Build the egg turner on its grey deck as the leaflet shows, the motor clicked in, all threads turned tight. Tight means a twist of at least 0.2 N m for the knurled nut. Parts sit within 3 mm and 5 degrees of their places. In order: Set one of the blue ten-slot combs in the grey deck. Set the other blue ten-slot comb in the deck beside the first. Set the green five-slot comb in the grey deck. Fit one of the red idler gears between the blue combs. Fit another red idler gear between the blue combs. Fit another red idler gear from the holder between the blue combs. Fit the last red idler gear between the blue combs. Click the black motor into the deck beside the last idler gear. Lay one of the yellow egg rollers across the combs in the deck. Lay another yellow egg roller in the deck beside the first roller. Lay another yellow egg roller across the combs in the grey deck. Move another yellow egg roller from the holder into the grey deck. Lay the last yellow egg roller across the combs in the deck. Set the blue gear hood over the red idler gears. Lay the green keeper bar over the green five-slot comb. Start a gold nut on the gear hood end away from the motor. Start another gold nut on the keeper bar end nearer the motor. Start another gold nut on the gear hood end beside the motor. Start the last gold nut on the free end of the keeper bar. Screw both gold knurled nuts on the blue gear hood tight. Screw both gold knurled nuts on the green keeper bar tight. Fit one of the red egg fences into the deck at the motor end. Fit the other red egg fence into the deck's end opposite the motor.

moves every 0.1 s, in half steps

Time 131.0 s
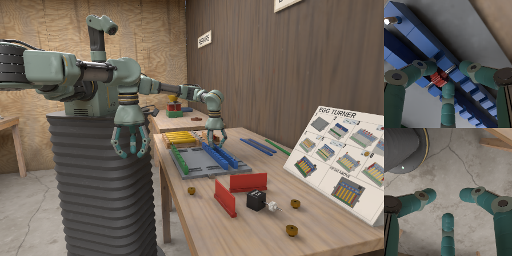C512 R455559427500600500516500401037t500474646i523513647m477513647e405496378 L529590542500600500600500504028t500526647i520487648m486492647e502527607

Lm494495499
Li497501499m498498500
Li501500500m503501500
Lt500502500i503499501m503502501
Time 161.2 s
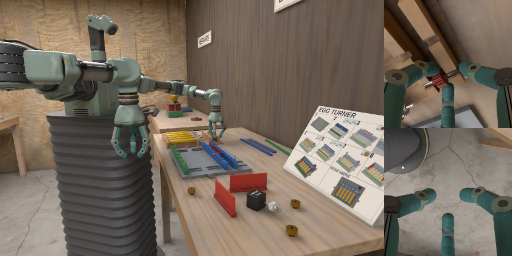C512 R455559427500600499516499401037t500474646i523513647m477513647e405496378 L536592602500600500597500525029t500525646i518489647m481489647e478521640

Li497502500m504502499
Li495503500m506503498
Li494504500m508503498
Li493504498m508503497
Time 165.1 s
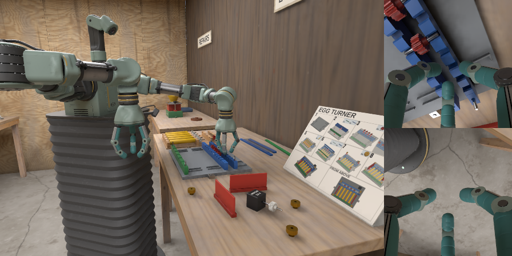C512 R455559427500600500516500401037t500474646i523513647m477513647e405496378 L538585507500600500597500524026t500525646i516491647m484491647e510526571

hold
hold
hold
hold
L499482508i506497500m494497500
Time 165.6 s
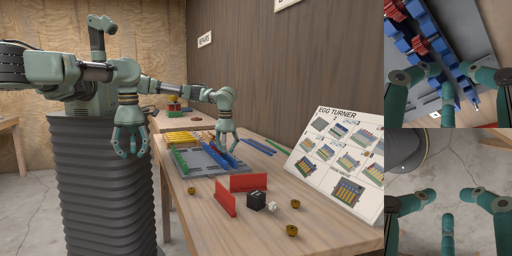C512 R455559427500600500516500401037t500474646i523513647m477513647e405496378 L538585507500600500597500524026t500525646i516491647m484491647e510526572

L499468518
L498460547m495497500
L496466578
L496478611
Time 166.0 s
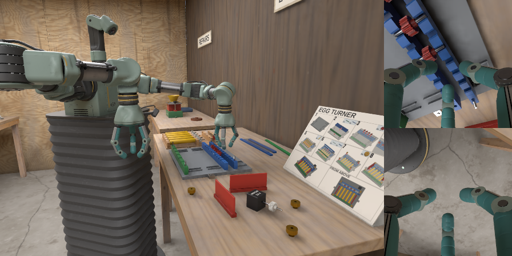C512 R455559426500600500516500401037t500474646i523513647m477513647e405496378 L538580515501600500597499524034t500525646i522488647m478488647e510523577

L495488629
L495494639
L493496641
L493496641e460496619
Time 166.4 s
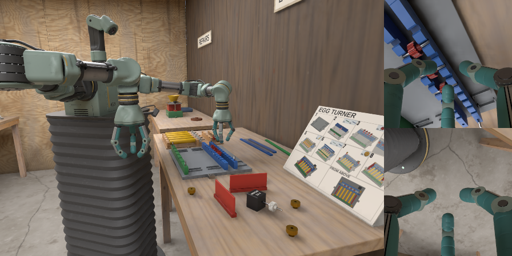C512 R455559427500600500516500401037t500474646i523513647m477513647e405496378 L538579537501600499597499525034t500525646i522488647m478487647e507521597

L493498641e455500612
L493498641
L495498641502500502500
L495498641
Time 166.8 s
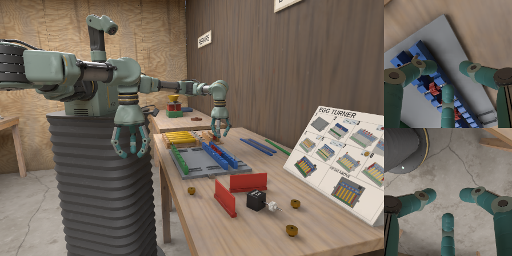C512 R455559427500600500516500401037t500474646i523513647m477513647e405496378 L537578559500600500597500524034t500525646i522488647m478487647e499521616

L495498641
L493498641
L493498641
L495502639
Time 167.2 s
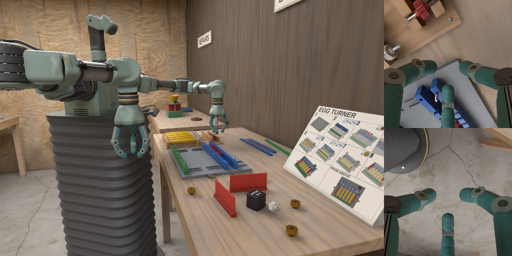C512 R455559427500600500516500401037t500474646i523513647m477513647e405496378 L537578582500600500597500524034t500525646i522488647m478487647e489518630

L496506635
L496520613
L495530586
L495528552
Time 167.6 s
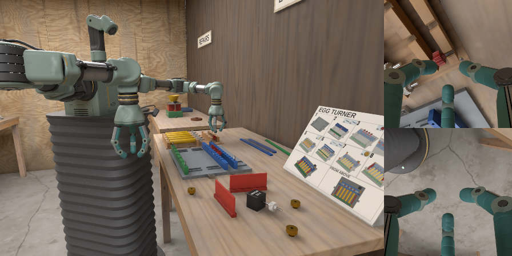C512 R455559427500600499516499401037t500474646i523513647m477513647e405496378 L536582600500600500597500524034t500525646i522488647m478487647e480517640

hold
hold
hold
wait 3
L499498496
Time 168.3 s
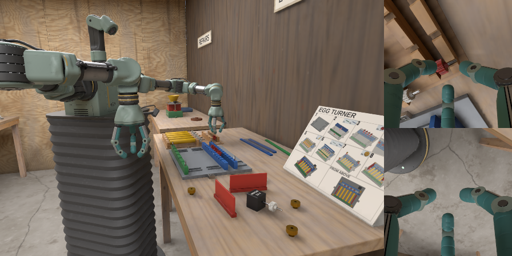C512 R455559427500600499516499401037t500474646i523513647m477513647e405496378 L536583602500600500597500524034t500525646i522488647m478487647e478518641

hold
hold
hold
hold
L496510501
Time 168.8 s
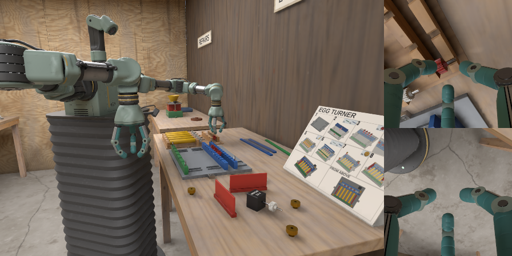C512 R455559427500600499516499401037t500474646i523513647m477513647e405496378 L536583601500600500597500524034t500525646i522488647m478487647e479518641

L496522501
L496534501
L498540500
L498536500
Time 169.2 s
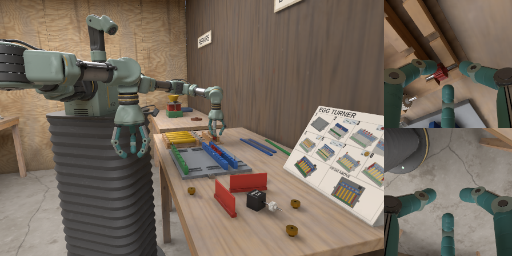C512 R455559427500600499516499401037t500474646i523513647m477513647e405496378 L536589601500600500597500524034t500525646i522488647m478487647e479520640

L498528500
L496516501
hold
L498502500
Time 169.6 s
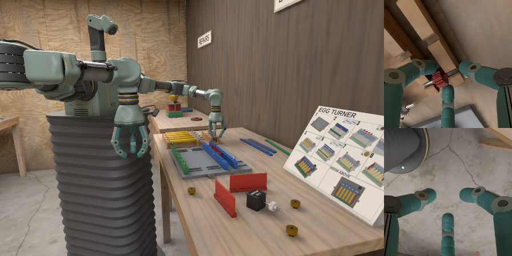C512 R455559427500600499516499401037t500474646i523513647m477513647e405496378 L536592602500600500597500524034t500525646i522488647m478487647e479521640

hold
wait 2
Li495503500m505503500
hold
hold
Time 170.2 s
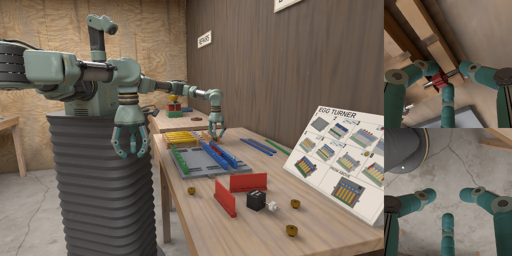C512 R455559427500600499516499401037t500474646i523513647m477513647e405496378 L536592602500600500597500524029t500525646i519489647m481489647e479521640

Li497502499
L498498500i495502498m503501499
Li493503498m505502499
Li492503497m506502498
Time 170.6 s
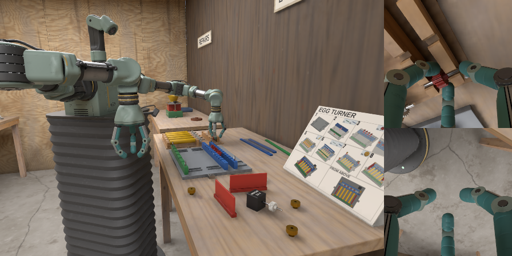C512 R455559427500600499516499401037t500474646i523513647m477513647e405496378 L536592602500600500597500524028t500525646i518490647m482490647e479521640

Li491503497m508503498
Li490503497m509503497
Li490503496m510503496
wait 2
L500490500
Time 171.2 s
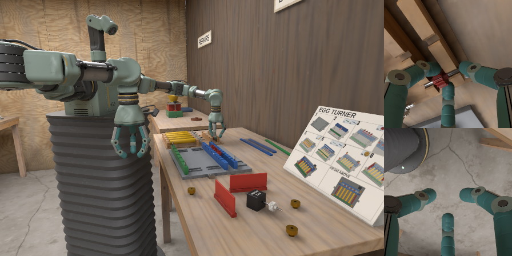C512 R455559427500600499516499401037t500474646i523513647m477513647e405496378 L536592602500600500597500524027t500525646i517491647m483491647e479521640

L500480500
L500466498
L501458492
L502452475
